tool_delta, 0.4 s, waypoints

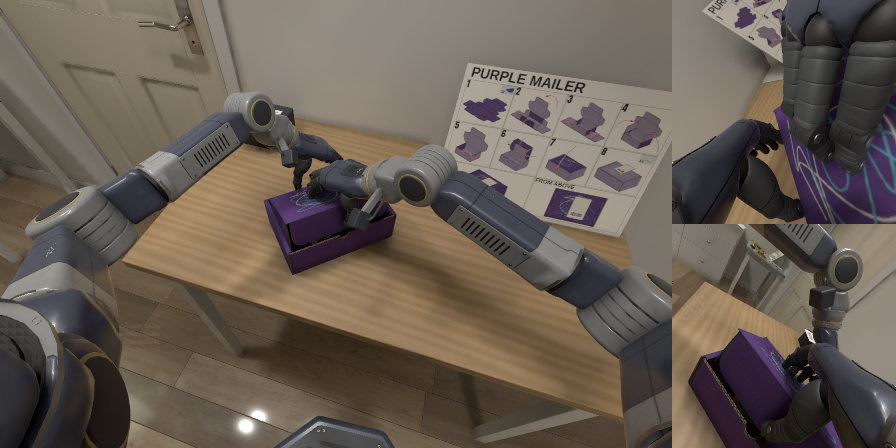R -10 489 422, -19 97 16, -75 -25 62, 74, tips 15 2 124, 21 93 125, 4 90 125, -13 86 122, -27 88 109. L -42 535 539, 0 100 0, -88 0 -47, 80, tips 15 1 124, 21 -95 125, 4 -94 125, -13 -95 122, -28 -93 107. Base. Head 12 52. Camera 1385, 0 79 61, 100 0 0

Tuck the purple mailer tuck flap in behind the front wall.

R502495502502500500488t499500500i500499500m500500500r500500500l500500500 L500500500500500500499t500500500i500501500m500500500r500500500 B500500500
